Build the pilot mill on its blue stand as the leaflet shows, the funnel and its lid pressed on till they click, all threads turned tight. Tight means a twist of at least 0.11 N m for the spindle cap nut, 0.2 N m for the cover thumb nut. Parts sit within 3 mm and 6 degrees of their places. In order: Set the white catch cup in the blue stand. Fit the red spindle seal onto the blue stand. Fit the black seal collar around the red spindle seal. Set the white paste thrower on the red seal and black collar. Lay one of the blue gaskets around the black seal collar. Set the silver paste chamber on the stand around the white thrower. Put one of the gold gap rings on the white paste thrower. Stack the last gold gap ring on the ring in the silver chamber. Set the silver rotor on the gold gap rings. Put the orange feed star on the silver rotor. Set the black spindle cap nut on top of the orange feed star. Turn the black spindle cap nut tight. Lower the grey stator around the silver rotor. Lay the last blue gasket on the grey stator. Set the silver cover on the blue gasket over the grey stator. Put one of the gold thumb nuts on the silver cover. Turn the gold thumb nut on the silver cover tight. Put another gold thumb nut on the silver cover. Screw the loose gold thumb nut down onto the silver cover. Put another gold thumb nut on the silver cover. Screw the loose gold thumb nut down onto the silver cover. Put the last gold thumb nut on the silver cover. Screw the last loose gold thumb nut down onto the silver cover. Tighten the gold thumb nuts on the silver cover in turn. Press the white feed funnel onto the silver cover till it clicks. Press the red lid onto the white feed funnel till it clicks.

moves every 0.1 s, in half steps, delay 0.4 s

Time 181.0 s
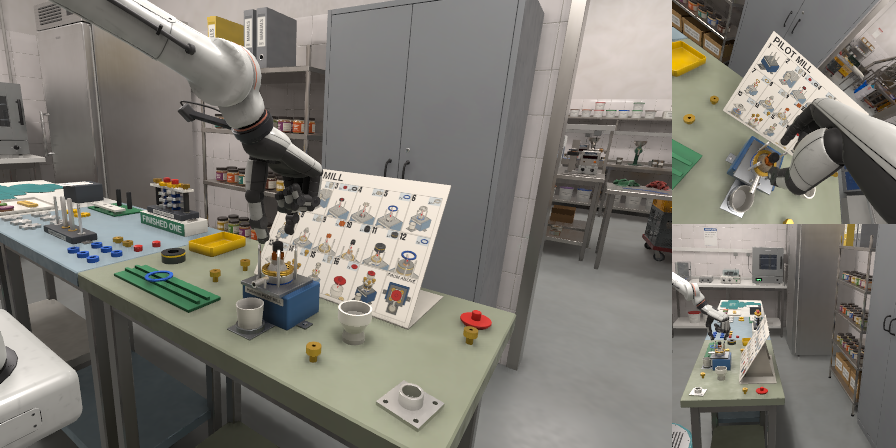C515 R473551426500600501557499582029t521530676i522600678m509562605r485557594l470555585e373451350

R500500500
R500502500i500502500m500500501r500500501
hold
R500502502
R502502502
R502504500
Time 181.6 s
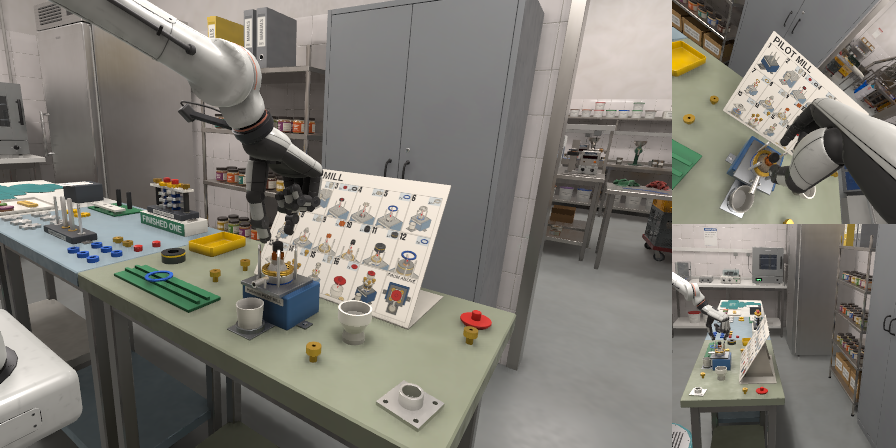C515 R473551426500600501557499582025t521534676i521598678m508562605r486557593l470555585e373451350

R500504500
R500504502
R502504502
R502504502
R502504500
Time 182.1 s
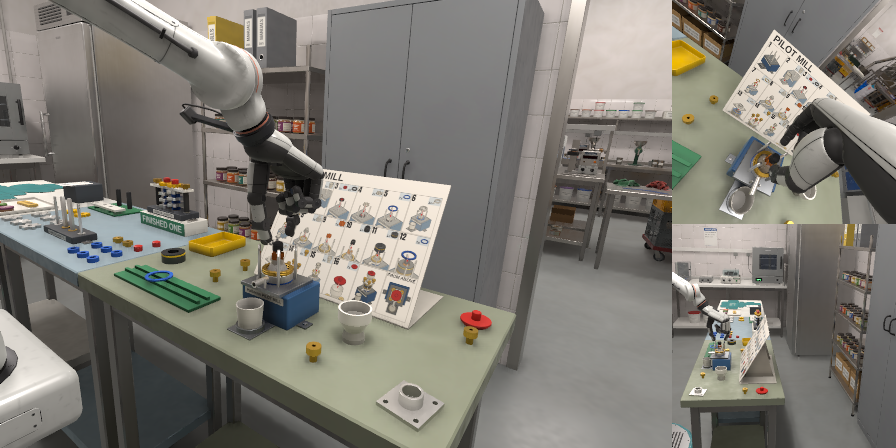C515 R474552426500600501557499582025t521533676i522599678m509562606r486557594l470555585e374451351

R500506500
R500506502
R502504502498500500500
R502504502
R502504502
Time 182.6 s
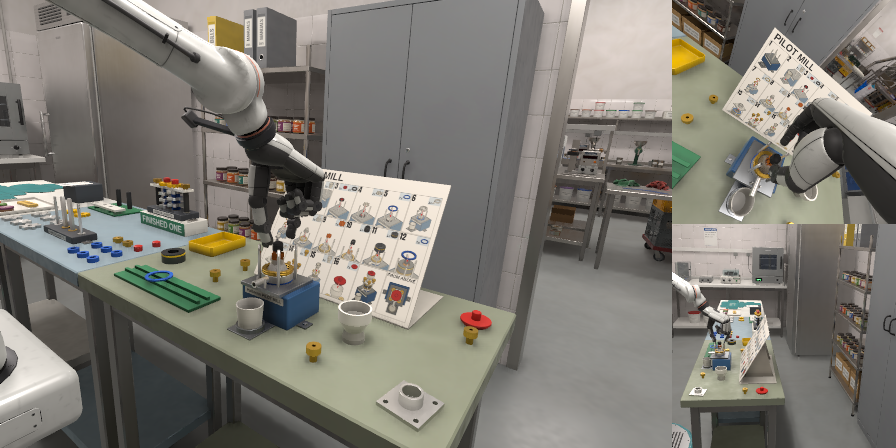C515 R474553427500600501557499582025t521533676i522599678m509562606r486557594l470555585e375451351

R500504500
R500504500
R500504500
R502504502
hold
